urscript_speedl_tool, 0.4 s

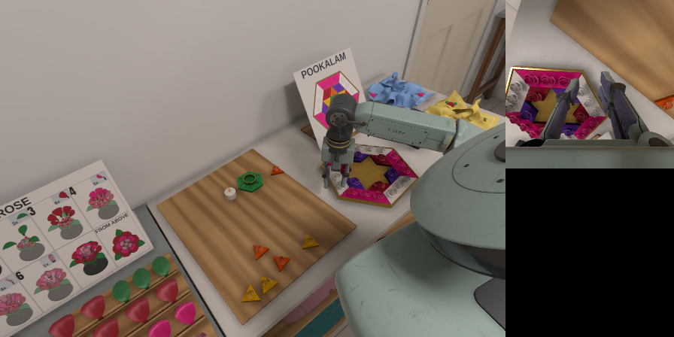R 171 679 637, 1 100 1, -96 1 27, 36. Base. Camera 761, -8 68 72, 99 12 0

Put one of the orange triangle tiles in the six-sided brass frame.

speedl(in_tool([0.186, 0.144, 0.000, 0.00, 0.00, -0.24]), a=5)
rq_move(179)
set_base([0.000, 0.000, 0.000])
